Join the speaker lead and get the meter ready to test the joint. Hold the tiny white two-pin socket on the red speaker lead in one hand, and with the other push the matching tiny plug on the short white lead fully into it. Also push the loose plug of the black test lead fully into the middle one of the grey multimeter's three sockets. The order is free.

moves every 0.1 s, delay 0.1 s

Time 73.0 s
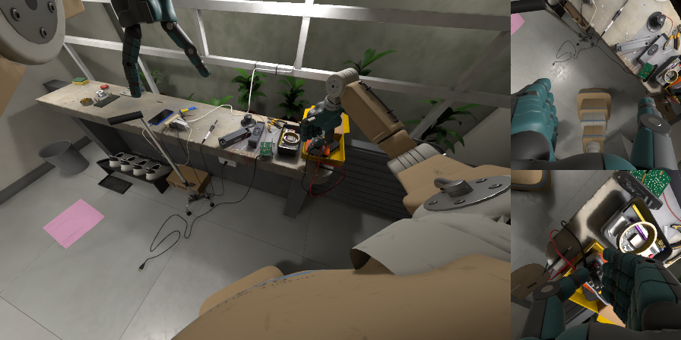C551 R568626402499599517454485588023t500474680i543523684m514523684r486523684l457523684e603581316 L440549376500600501591500542156t500597680i543407683m514407683r486407683l457407683e445499293

hold
hold
R500498498500498499500
R499499497500496499500
R498501497501494498500
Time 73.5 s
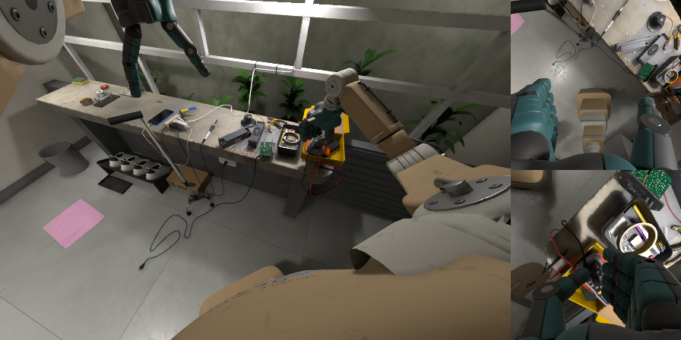C551 R568626401499599516453485587023t500474680i543523684m514523684r486523684l457523684e602581316 L440549376500600501591500542156t500597680i543407683m514407683r486407683l457407683e445499293

R499502497501494497500
R500502497500496498500
R500501498500498499500
R500501499
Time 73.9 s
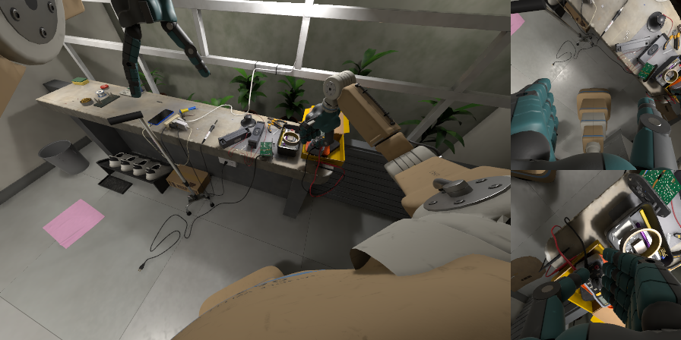C551 R567628401501599517446486583023t500474680i543523684m514523684r486523684l457523684e601583316 L440549376500600501591500542156t500597680i543407683m514407683r486407683l457407683e445499293

R500500499
R500500498
hold
Rt500499500
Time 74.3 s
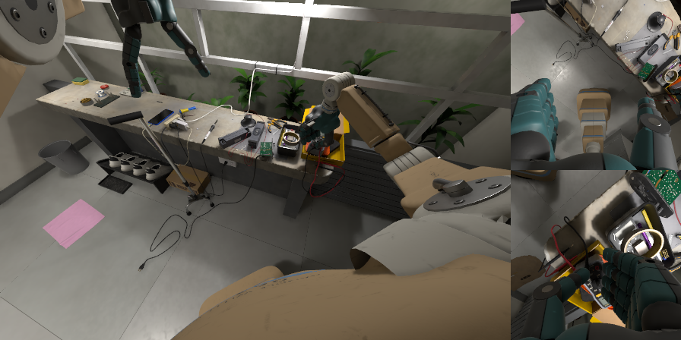C551 R567628401501599517445487583023t500475680i543523684m514523684r486523684l457523684e601583316 L440549376500600501591500542156t500597680i543407683m514407683r486407683l457407683e445499293

hold
R500499499
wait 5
R500498499
R501498500t500499501
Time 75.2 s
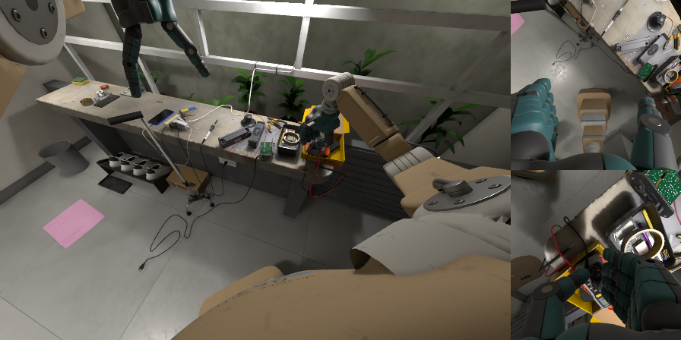C551 R567629401501599517445487583023t500474680i543523684m514523684r486523684l457523684e601583316 L440549377500600501591500542156t500597680i543407683m514407683r486407683l457407683e445499293

R501498501
R501498501
R501498501
R500498501
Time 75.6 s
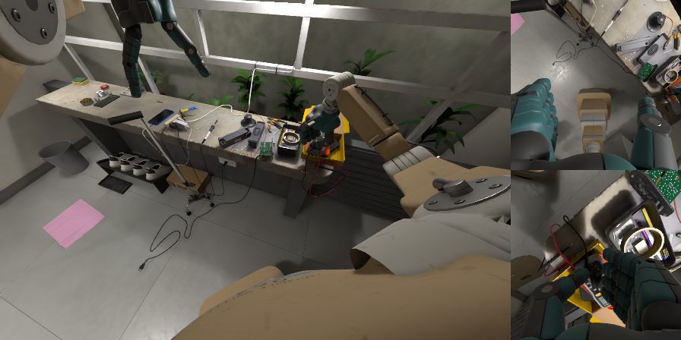C551 R568629402501599517445487583024t500473681i543523684m514523684r486523684l457523684e601583316 L440549377500600501591500542156t500597680i543407683m514407683r486407683l457407683e445499293

hold
R500498499
R500498499
Rt500501500
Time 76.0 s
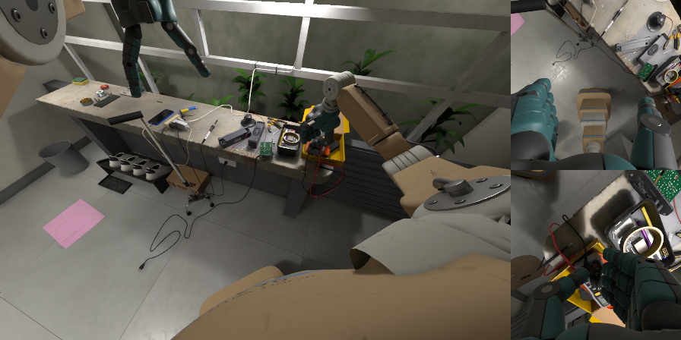C551 R568628402501599517445487583024t500473681i543523684m514523684r486523684l457523684e600583316 L440549377500600501591500542156t500597680i543407683m514407683r486407683l457407683e445499293

hold
hold
R500498499501503501500t500501499
R501498499501507501500
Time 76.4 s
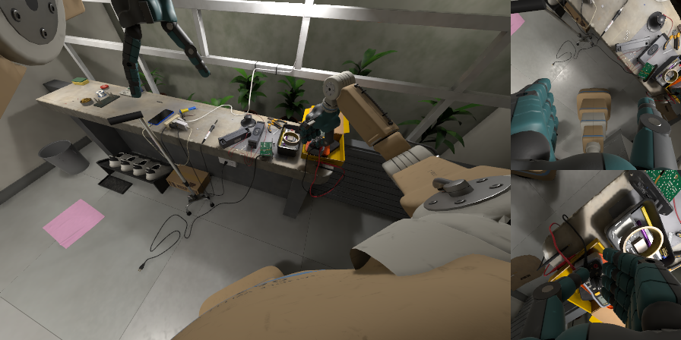C551 R568628402501599517445487583024t500474681i543523684m514523684r486523684l457523684e600583316 L440549377500600501591500542156t500597680i543407683m514407683r486407683l457407683e445499293

R501498499501511501500
R501498500501514501500
R502498500502516502500
R503498500502516502500
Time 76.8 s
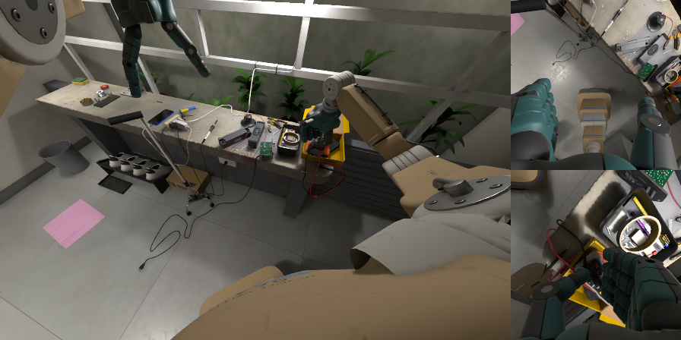C551 R569628403502598517459485590023t500474680i543523684m514523684r486523684l457523684e600583316 L440549377500600501591500542156t500597680i543407683m514407683r486407683l457407683e445499293

R503498500501516501500
R502498500501516501500
R502498499502516501500
R503498498502515501500
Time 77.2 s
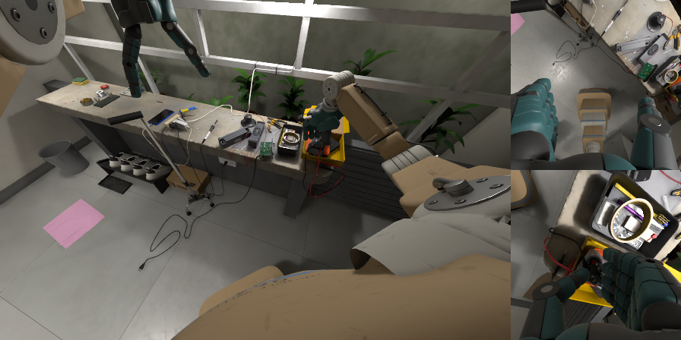C551 R570628403505598518485483597023t500474680i543523684m514523684r486523684l457523684e600583317 L440549377500600501591500542156t500597680i543407683m514407683r486407683l457407683e445499293

R503498499501515502500
R503498499501516502500t500500501
R503498499502516501500
R503498498502515501500
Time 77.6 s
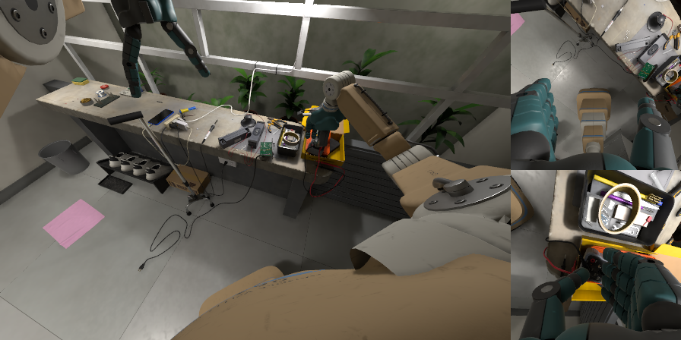C551 R571628403506598518509482598024t500474680i543523684m514523684r486523684l457523684e600583317 L440549377500600501591500542156t500597680i543407683m514407683r486407683l457407683e445499293

R502499498501512501500
R501499499501508501500
R500499499501504500500
Rt500501500
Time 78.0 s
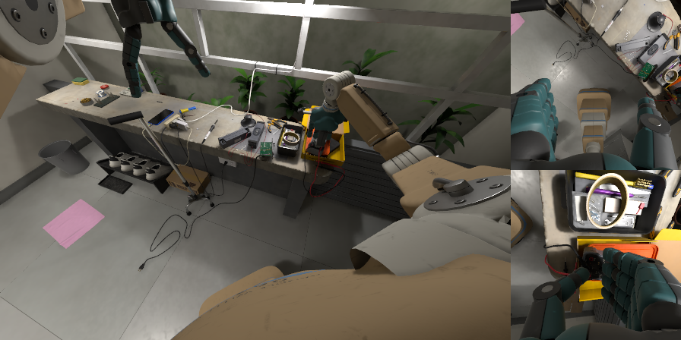C551 R572628403508598518525481595024t500474681i543523684m514523684r486523684l457523684e600583317 L440549377500600501591500542156t500597680i543407683m514407683r486407683l457407683e445499293

R500498499500500500500
hold
hold
Rt500501499
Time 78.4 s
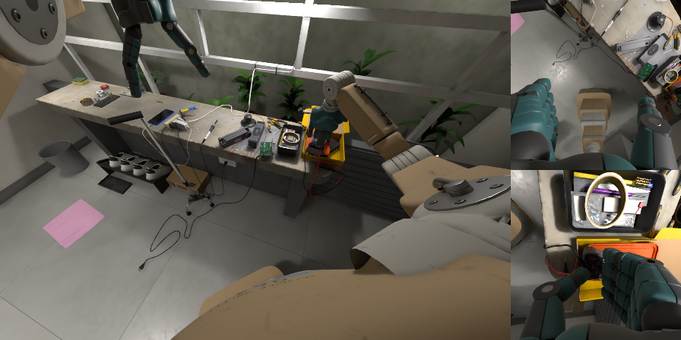C551 R572628403508598518525481595024t500474681i543523684m514523684r486523684l457523684e600583317 L440550377500600501591500542156t500597680i543407683m514407683r486407683l457407683e445499293

hold
R499498498
R499497497
R498497496500498500500
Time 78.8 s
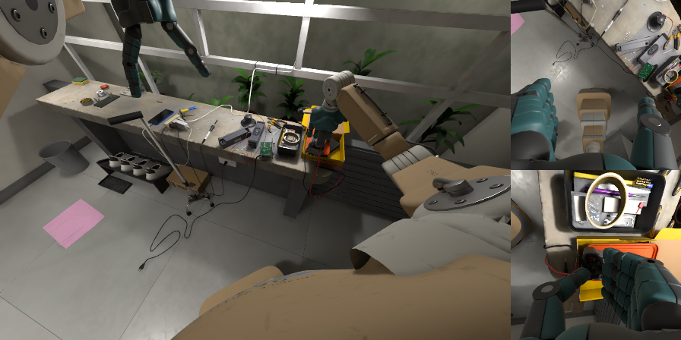C551 R572628403508598518525481595023t500475680i543523684m514523684r486523684l457523684e600583316 L440549377500600501591500542156t500597680i543407683m514407683r486407683l457407683e445499293

R497497495499496500500t500502500i500497500m500497500r500497500l500497500
R495498494498493499500t500501500i500499500m500499500r500499500l500499500
R493499494497491499500t500504499i500498499m500498499r500498499l500498499
R492500494497490500500t500499500i500499500m500499500r500499500l500499500
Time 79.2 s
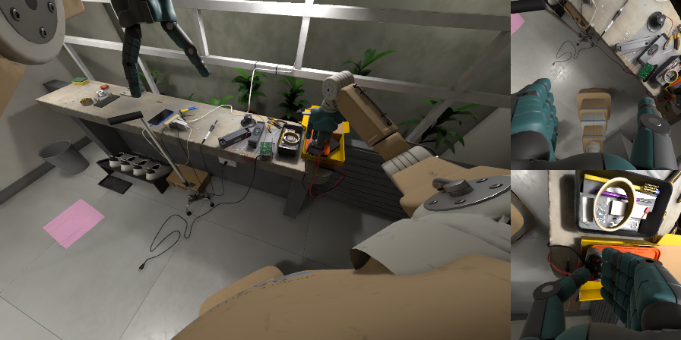C551 R571628401507598516517483597020t500476680i543521684m514521684r486521684l457521684e600583316 L440549376500600501591500542156t500597680i543407683m514407683r486407683l457407683e445499293

R493500494497490500500t500502500i500498500m500498500r500498500l500498500
R494500494497490499500t500504499i500497500m500497500r500497500l500497500
R494500494497490499500t500499500i500499500m500499500r500499500l500499500 L500500492
R495500495497492499500t500502500i500499500m500499500r500499500l500499500
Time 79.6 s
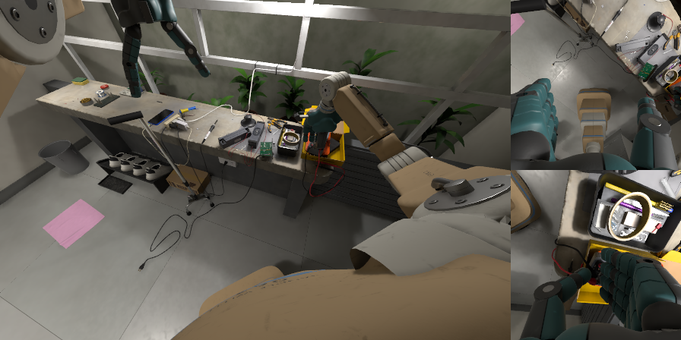C551 R568629400506599513502487599016t500478679i543519683m514519683r486519683l457519683e598584317 L440549376500600501591500542156t500597680i543407683m514407683r486407683l457407683e445499293

R500498498500500500500t500500501i500501500m500501500r500501500l500501500
Rt500500501
hold
hold
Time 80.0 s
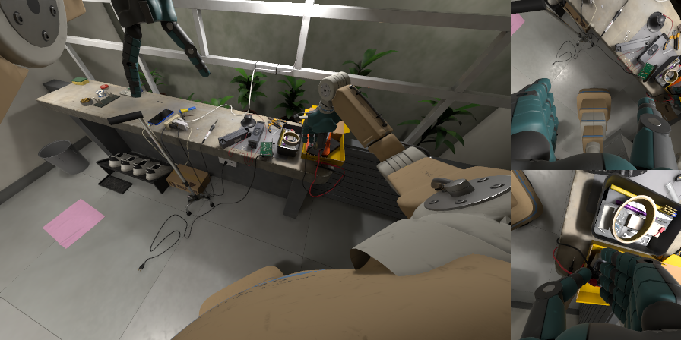C551 R565631399506599512501488599016t500478680i543520683m514520683r486520683l457520683e594586316 L437551378500600501591500542156t500597680i543407683m514407683r486407683l457407683e441501294

hold
Rt500499500
R500498498500499500500t500498500i500501500m500501500r500501500l500501500 Le484539511
R501499497500497500500 L500499490
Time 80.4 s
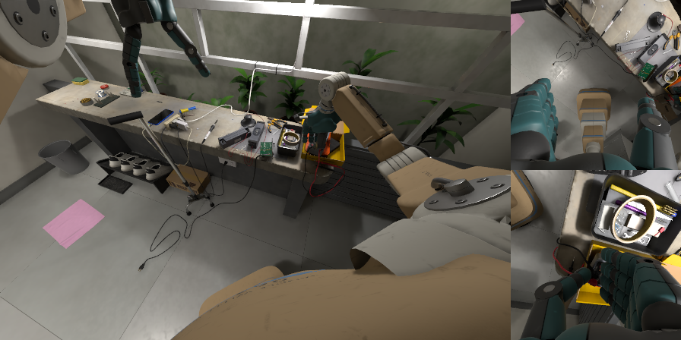C551 R568629399506599512500488599017t500477680i543520683m514520683r486520683l457520683e598585317 L440549377500600501591500542156t500597680i543407683m514407683r486407683l457407683e445499293

R502500497500496500500t500499500i500501500m500501500r500501500l500501500 L498503489
R503499497500496500500 L499501490
R503499497
hold
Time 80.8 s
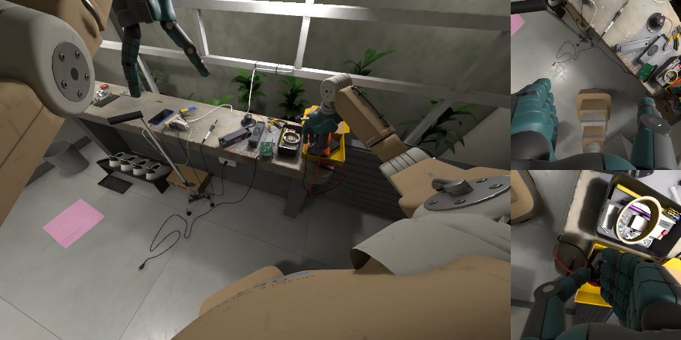C551 R566631398505599512495488599019t500476680i543521683m514521683r486521683l457521683e596586315 L437551377500600502591499542156t500597680i543407683m514407683r486407683l457407683e435516298

hold
hold
hold
hold
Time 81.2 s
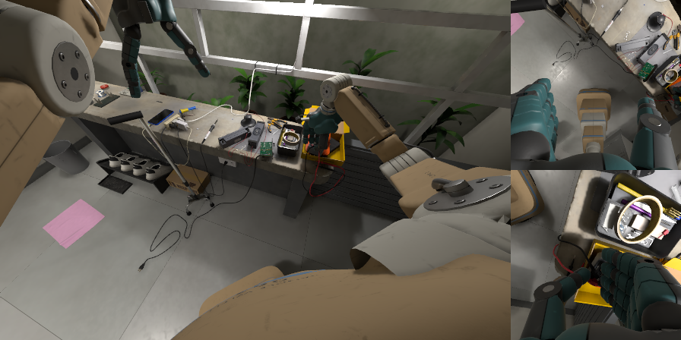C551 R569630398505599512495488599019t500476680i543521683m514521683r486521683l457521683e599584316 L440549376500600501591500542156t500597680i543407683m514407683r486407683l457407683e438514297

R500498498
R500499498
R500500499
R500500499501500499500
R500500499
R500500498
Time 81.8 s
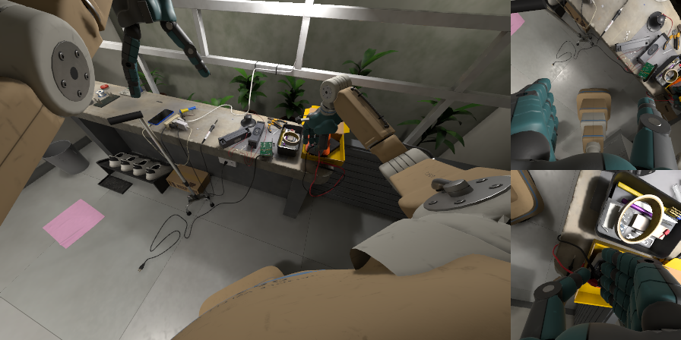C551 R569631399506599512495488599019t500476680i543521683m514521683r486521683l457521683e599585316 L440549376500600501591500542156t500597680i543407683m514407683r486407683l457407683e438514297

R500500498
R500500498
hold
hold
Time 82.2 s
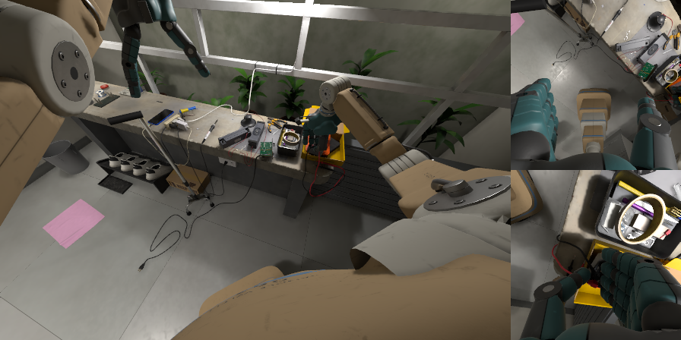C551 R566633398506599513495487599019t500476680i543521683m514521683r486521683l457521683e595587315 L437551377500600501591500542156t500597680i543407683m514407683r486407683l457407683e434516298

R500498499
hold
hold
hold
Rt500505500i500495500m500495500r500495500l500495500
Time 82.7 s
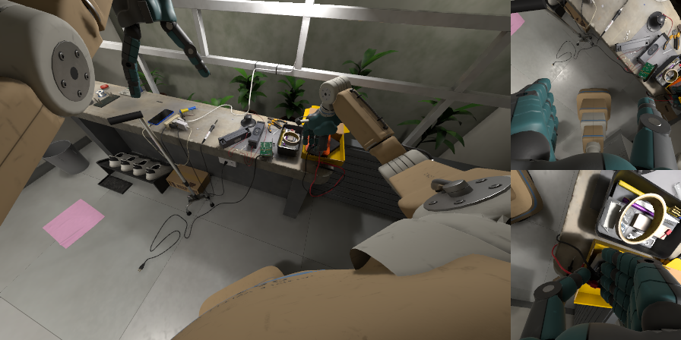C551 R566633398506599513495488599019t500476680i543521683m514521683r486521683l457521683e595587315 L437551377500600501591500542156t500597680i543407683m514407683r486407683l457407683e435516298

R499498500
R499497501t500505500i500495500m500495500r500495500l500495500
R499497501t500505500i500495500m500495500r500495500l500495500
Rt500500499i500495500m500495500r500501500l500495500
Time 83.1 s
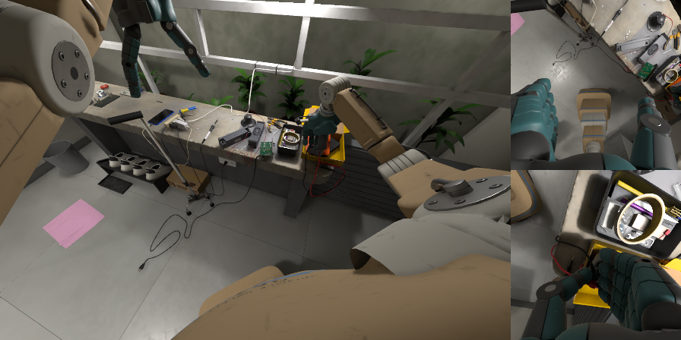C551 R566633399506599513495488599011t500480681i543516684m514516684r486516684l457516684e595587315 L437551377500600501591500542156t500597680i543407683m514407683r486407683l457407683e434516298

Rt500499500i500495500m500495500l500495500
Ri500495500m500495500r500503500l500495500
Ri500495500m500495500l500495500
Ri500495500m500495500l500495500
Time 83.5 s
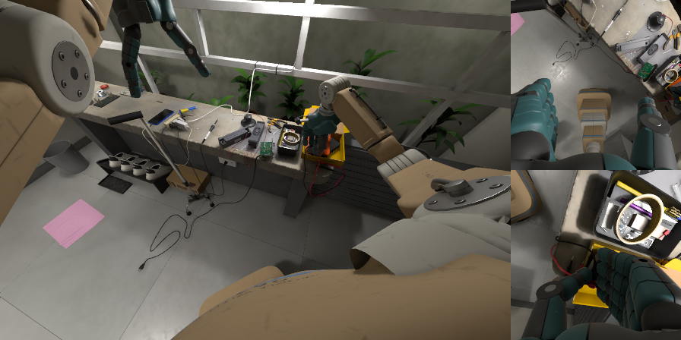C551 R566633399506599513495488599008t500479681i543513684m514513684r486513684l457513684e594587316 L437551377500600501591500542156t500597680i543407683m514407683r486407683l457407683e434516298

Rt500503499i500499499m500499499r500499499l500499499
Rt500506498i500499499m500499499l500499499
Rt500509497i500498499m500498499r500498499l500498499
R500497498t500508497
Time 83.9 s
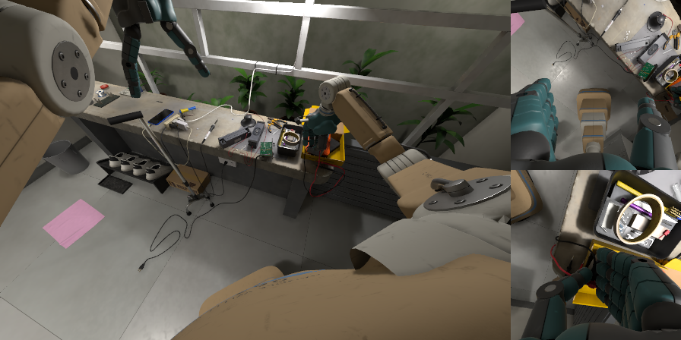C551 R566633399506599513495488599006t500480680i543512683m514512683r486512683l457512683e594587316 L437551377500600501591500542156t500597680i543407683m514407683r486407683l457407683e434516298

R500496499501500500500m500497499
R501495500i500497499r500497499l500497499
R501496501502501500500t500506498
R502496502
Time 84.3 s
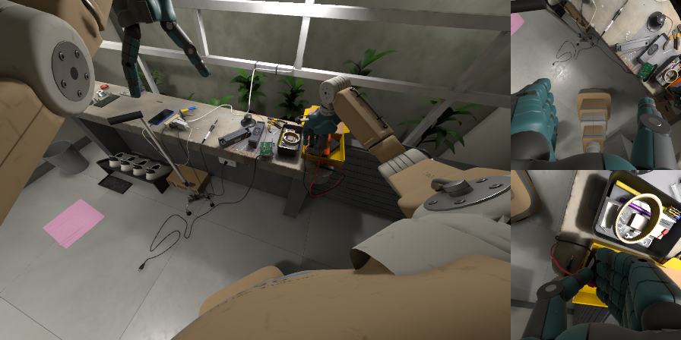C551 R566633400506599514496487599005t500481680i543512683m514512683r486512683l457512683e595587315 L437551377500600501591500542156t500597680i543407683m514407683r486407683l457407683e434516298

R502497502502501500500
R501497501
R501498500501501500500
hold
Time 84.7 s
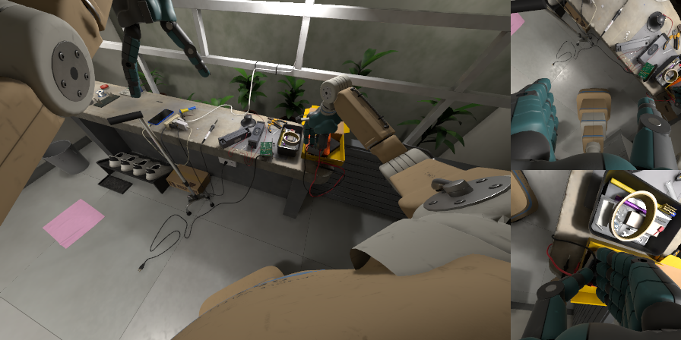C551 R567632401506599516497485599005t500481680i543512683m514512683r486512683l457512683e595587315 L437551377500600501591500542156t500597680i543407683m514407683r486407683l457407683e434516298

hold
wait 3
R500498498502500500500
R499498498503500500500
R500498498504500500500
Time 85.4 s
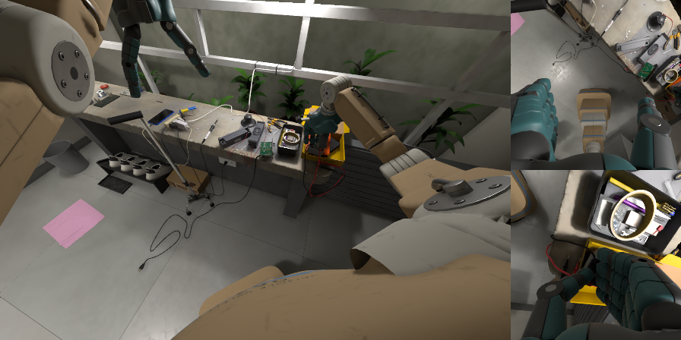C551 R567632401506598517497483599005t500481680i543512683m514512683r486512683l457512683e596587315 L437551377500600501591500542156t500597680i543407683m514407683r486407683l457407683e434516298

R500497497505499500500
R500497497506499501500
R499497498506500501500
R499498498506500500500
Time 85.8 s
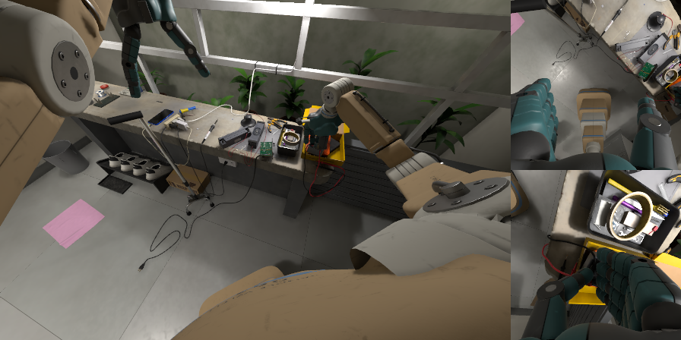C551 R567632401506597524497476597005t500481680i543512683m514512683r486512683l457512683e599587311 L437551377500600501591500542156t500597680i543407683m514407683r486407683l457407683e434516298

R499498497505500500500
R499498498504499500500
R500498498503499500500
R500499498
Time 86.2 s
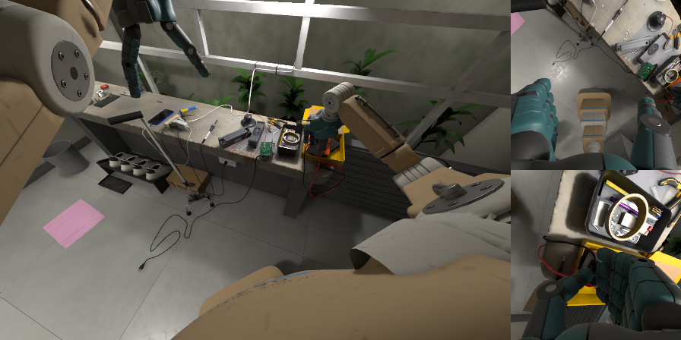C551 R569631401505595531495469595005t500481680i543512683m514512683r486512683l457512683e606586309 L440549376500600501591500542156t500597680i543407683m514407683r486407683l457407683e438514297

R500500498
hold
R500499498501501500500
R500499498
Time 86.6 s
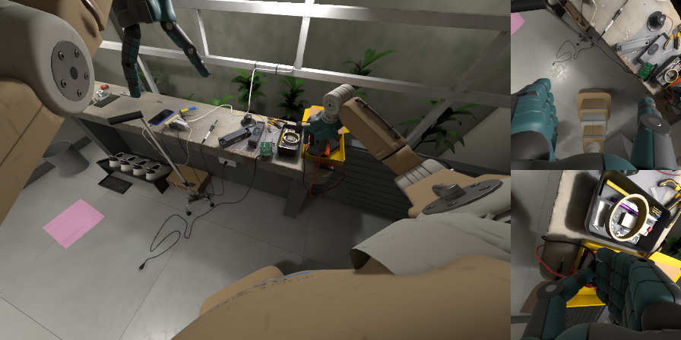C551 R569631401505595532495468595005t500481680i543512683m514512683r486512683l457512683e607586308 L440549376500600501591500542156t500597680i543407683m514407683r486407683l457407683e438514297

R500500498
hold
R500499499
hold
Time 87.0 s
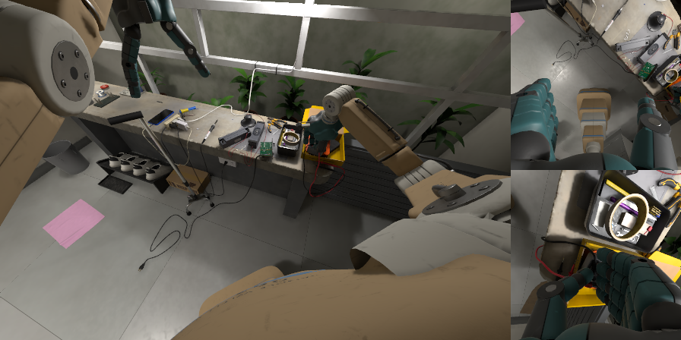C551 R569631401505594533496467594005t500481680i543512683m514512683r486512683l457512683e607587307 L440549376500600501591500542156t500597680i543407683m514407683r486407683l457407683e438514297

hold
hold
R500498499500500500500
R500498499499500500500
R500498500498500500500
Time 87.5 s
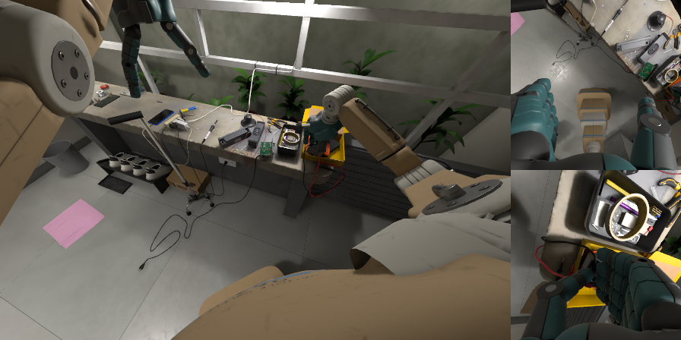C551 R569631401505594532496468595005t500481680i543512683m514512683r486512683l457512683e607587307 L440549376500600501591500542156t500597680i543407683m514407683r486407683l457407683e438514297

R500498500498500500500
R500498500498500500500
hold
R500499499
